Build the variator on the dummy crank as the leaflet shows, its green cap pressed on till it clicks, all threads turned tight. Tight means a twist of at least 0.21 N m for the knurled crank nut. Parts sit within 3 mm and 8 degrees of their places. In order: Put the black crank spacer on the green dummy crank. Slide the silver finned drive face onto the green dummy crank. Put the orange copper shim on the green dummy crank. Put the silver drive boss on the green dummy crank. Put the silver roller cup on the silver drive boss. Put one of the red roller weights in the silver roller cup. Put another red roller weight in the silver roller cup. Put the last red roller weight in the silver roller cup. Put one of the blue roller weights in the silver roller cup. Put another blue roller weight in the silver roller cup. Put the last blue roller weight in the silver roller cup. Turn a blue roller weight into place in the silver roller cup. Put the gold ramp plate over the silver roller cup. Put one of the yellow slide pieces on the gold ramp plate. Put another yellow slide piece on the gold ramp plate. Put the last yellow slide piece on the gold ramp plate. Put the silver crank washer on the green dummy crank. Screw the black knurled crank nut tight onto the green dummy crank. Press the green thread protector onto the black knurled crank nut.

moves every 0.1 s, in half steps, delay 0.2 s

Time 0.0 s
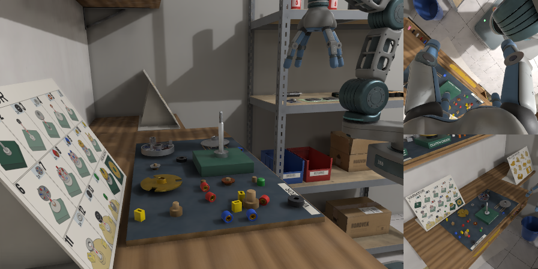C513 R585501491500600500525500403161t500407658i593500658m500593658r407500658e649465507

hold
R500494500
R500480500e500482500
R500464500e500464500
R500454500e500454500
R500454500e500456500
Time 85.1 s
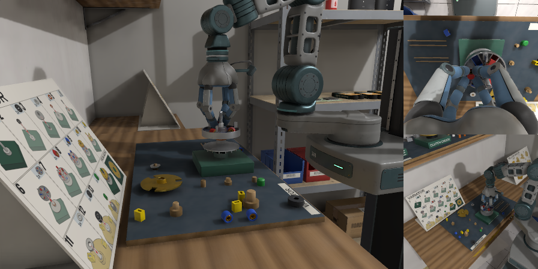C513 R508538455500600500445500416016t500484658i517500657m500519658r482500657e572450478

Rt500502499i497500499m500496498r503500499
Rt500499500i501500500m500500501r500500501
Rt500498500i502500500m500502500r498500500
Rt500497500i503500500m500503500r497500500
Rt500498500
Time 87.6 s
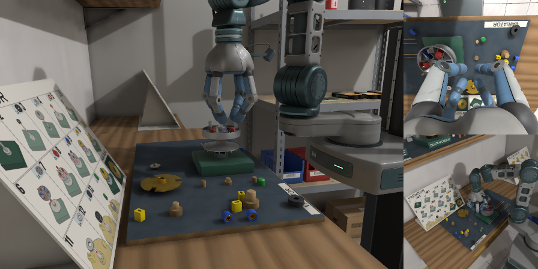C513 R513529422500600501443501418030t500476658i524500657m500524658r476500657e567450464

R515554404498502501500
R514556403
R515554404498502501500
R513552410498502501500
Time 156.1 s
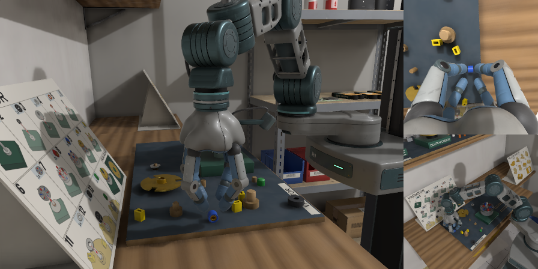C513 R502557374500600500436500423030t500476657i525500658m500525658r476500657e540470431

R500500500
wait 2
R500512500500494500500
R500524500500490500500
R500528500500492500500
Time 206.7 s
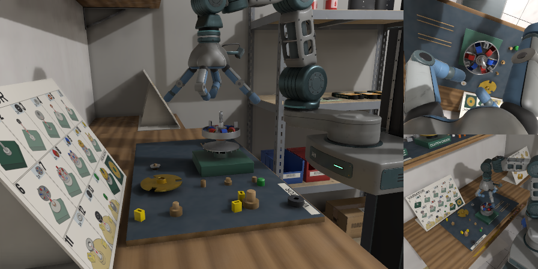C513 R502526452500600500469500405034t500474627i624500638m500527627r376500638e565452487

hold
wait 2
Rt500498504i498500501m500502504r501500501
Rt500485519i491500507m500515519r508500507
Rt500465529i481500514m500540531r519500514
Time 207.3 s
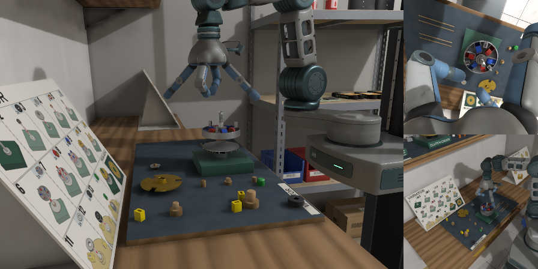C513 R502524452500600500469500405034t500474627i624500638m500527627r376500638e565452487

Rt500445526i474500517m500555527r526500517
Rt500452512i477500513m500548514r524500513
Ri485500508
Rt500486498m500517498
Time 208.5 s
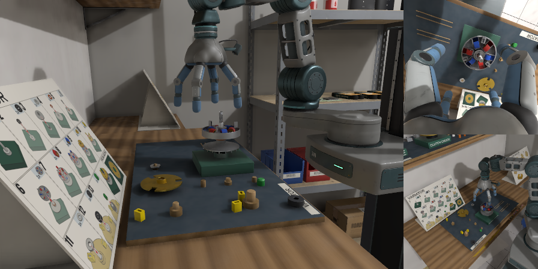C513 R500524449500600500470500405146t500418658i583500658m500583658r418500658e561452484

R440560419501484502500t500511500i489500500m500489500r512500500
R444568421499484503500t500511500i489500500m500489500r512500500
R448570424499484503500t500511500i489500500m500489500r512500500
R451570429498484501500t500511500i489500500m500489500r512500500
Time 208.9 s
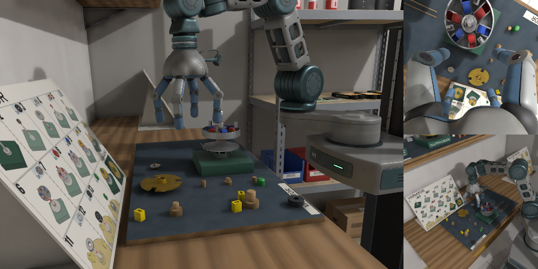C513 R487533430501600501481501402120t500431658i570500658m500570658r431500658e546458469

R457562440498488501500t500511500i489500500m500489500r511500500
R468552456499492503500t500505500i490500500m500490500r505500500
R481538474t500505500i495500500m500495500r505500500e481528479
R491524489t500501500i499500500m500499500r501500500
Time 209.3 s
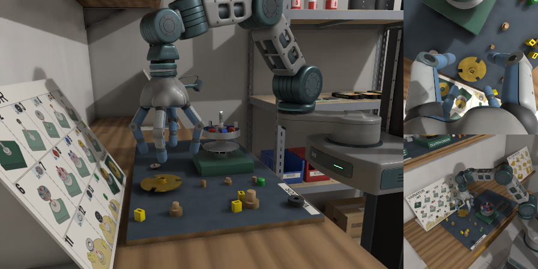C513 R477546416501600500491500400097t500443658i559500658m500559658r443500658e533467456

R496512498t500505499i496500499m500496499r506500499
R500504500t500501500i499500500m500499500r501500500
Ri498500500m500498500r501500500
Rt500499500
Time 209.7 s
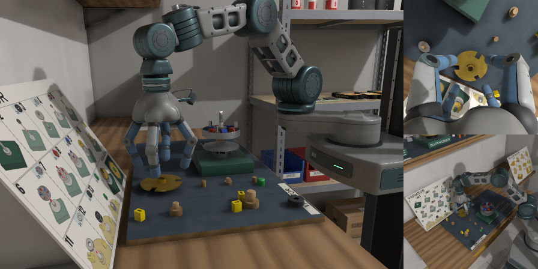C513 R474553412500600500493500400084t500449658i553500658m500552658r449500658e530471453

hold
hold
R498518501
R498536501
R498542501
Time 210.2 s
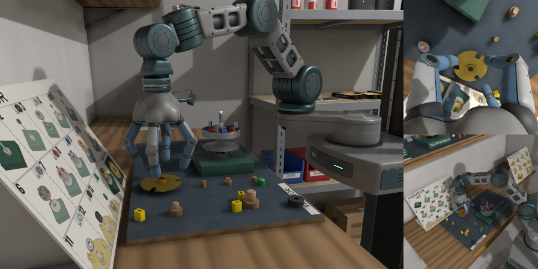C513 R474553412500600500493500400082t500450658i551500658m500550658r450500658e531471453

R500536500
R500520500
hold
R501502502
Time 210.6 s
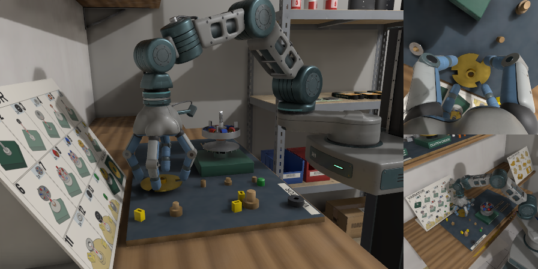C513 R473560412500600500493500400082t500449657i551500658m500550658r450500658e529473452

Rm500501500
Rt500505500i495500500m500495500r505500500
hold
Rt500505500i495500500r505500500
R500502500t500505500i495500500m500494500r505500500
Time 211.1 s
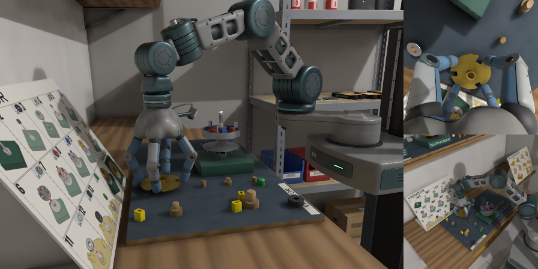C513 R473562412500600500493500400081t500450657i550500658m500550658r450500658e529473452

Rt500505500i494500500m500494500r505500500
Rt500501500m500494500r501500500
Ri494500500m500499500
Rt500507498i490500497m500490497r510500497
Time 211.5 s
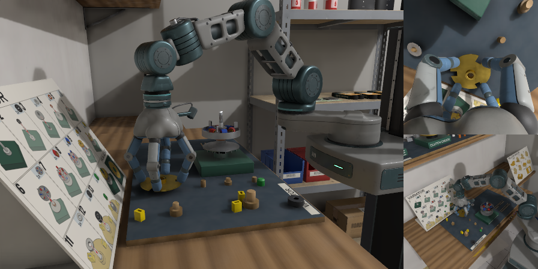C513 R473561412500600500493500400072t500455658i545500658m500545658r454500658e529473452

Rt500513496i481500494m500480494r520500494
Rt500519494i473500490m500472490r528500491
Ri473500491
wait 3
R500500500
R500486500
R502466503
R512438514
R525416525500498500500
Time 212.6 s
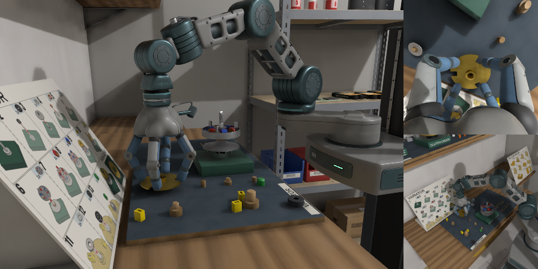C513 R473561412500600500493500400072t500455657i545500658m500545658r454500658e529473452

R539406536
R546404545
R552404551
R554408554
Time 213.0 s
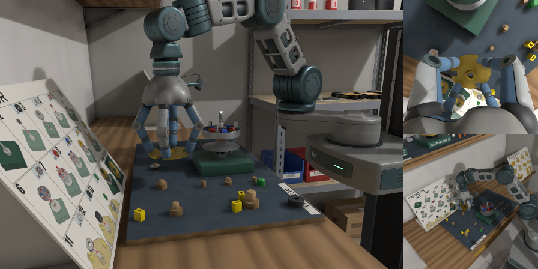C513 R478545416499600500494500400072t500455657i545500658m500545658r454500658e536465458

R563426563502498499500
R573448571
R577472576501498497500
R576490574
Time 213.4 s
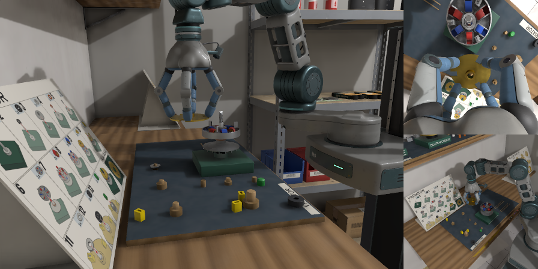C513 R492525430499600500495500400072t500455657i545500658m500545658r454500658e549456470

R562500561
R546502545
R528504525
R514506513
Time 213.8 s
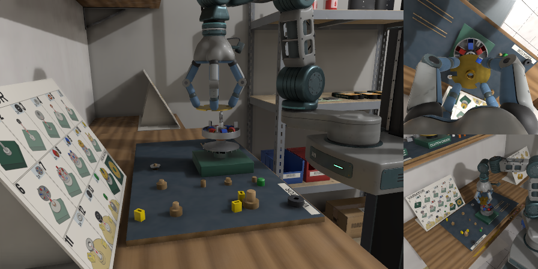C513 R507523444499600500495500400072t500455657i545500658m500545658r454500658e565451484

hold
R501500502
hold
hold
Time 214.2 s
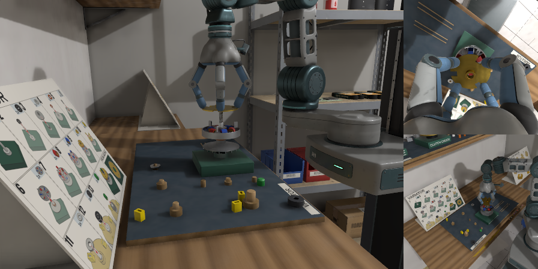C513 R509524447500600500495500400072t500455657i545500658m500545658r454500658e568451487

hold
R503502501498500501500
R503508501
R501520502
R500532500
R500542500
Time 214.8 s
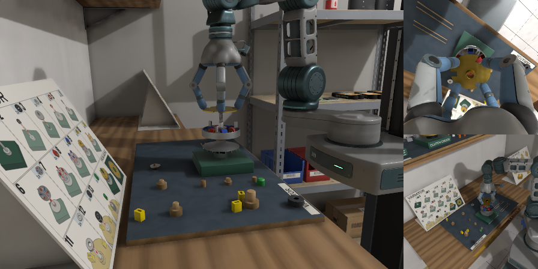C513 R510525447500600500495500400072t500455657i545500658m500545658r454500658e569451488

R501544502
R501534502
R500520500
hold
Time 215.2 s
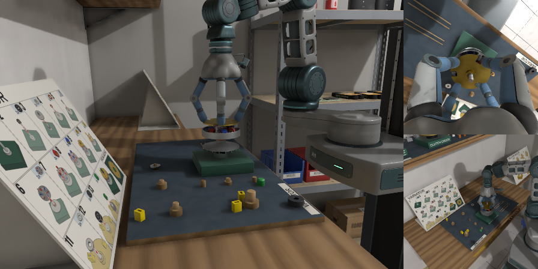C513 R510534447500600500496500400072t500455657i545500658m500546658r454500658e568451487

R500502500
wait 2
R500500500t500518495m500472491
Rt500513497i481500494m500480494r520500494
Rt500502499i495500498m500494498r506500498
Rt500495500i506500500m500505500r496500500
Rt500493500i507500500m500506500r494500500
Rt500492501i508500500m500507500r493500500
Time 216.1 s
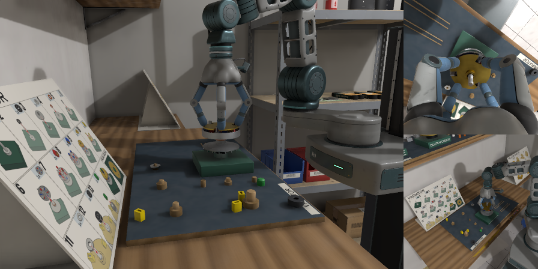C513 R510536447500600500495500400072t500455657i545500658m500546658r454500658e567451487

Rt500497500i505500500m500504500r496500500
Ri502500500r499500500
R500498500
R500486500
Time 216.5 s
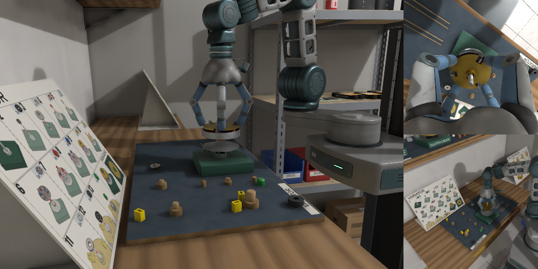C513 R510536447500600500495500400084t500448658i551500657m500551658r449500657e567451487

R500472500
R500456500
R500446500
R500454500
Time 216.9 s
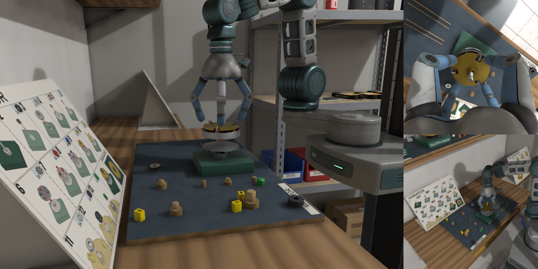C513 R510532447500600500495500400084t500448657i552500657m500551658r448500657e568451487

R500470500
R500486500
R500496500
hold
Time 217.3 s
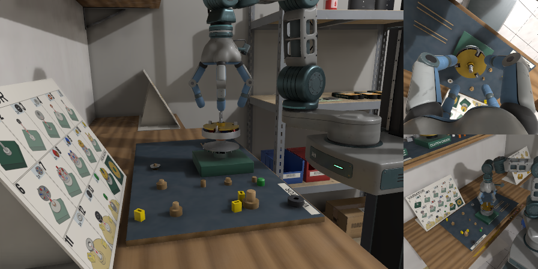C513 R510524447500600500495500400084t500448657i552500657m500551658r448500657e569451488

hold
R490500483t500512500i488500500m500488500r512500500
R478500464500498500500
R460502433500494500500t500512500i488500500m500488500r512500500e445514455
R447504411500492500500t500512500i488500500m500487500r512500500
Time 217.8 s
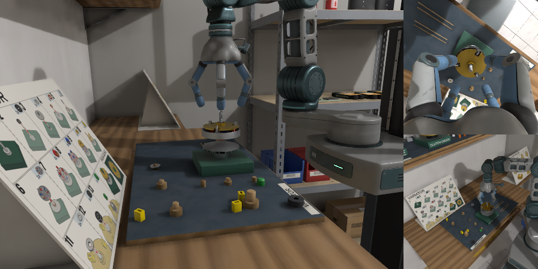C513 R509523446500600500495500400081t500450657i550500657m500550658r450500657e568451487

R441514400500490500500t500512500i488500500m500487500r512500500
R440528394501488502500t500512500i488500500m500487500r512500500
R442542397501486502500t500504500i491500500m500496500
R443550404498484501500t500504498i493500497m500492497r507500497
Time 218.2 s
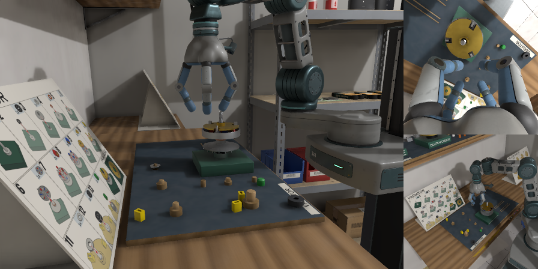C513 R499525429501600500501500400048t500467657i535500658m500534658r466500658e555455474

R443558404498484501500t500504500i496500500m500496500r504500500
R444560405499486503500t500505499i494500498m500492498r506500498
R445560403499486503500t500509497i486500495m500486494r514500495
R444560405499486503500t500501501i499500501m500500501r501500501
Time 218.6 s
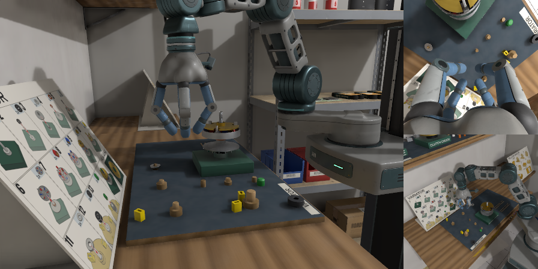C513 R487535408501600501512500401032t500474656i525500656m500525657r475500656e540463455

R443560408499488503500t500503500i496500499m500496499r504500499
R448556412498490501500t500495502i506500503m500507503r494500503
R461550430498492501500t500498501i504500502m500505502
R471542452
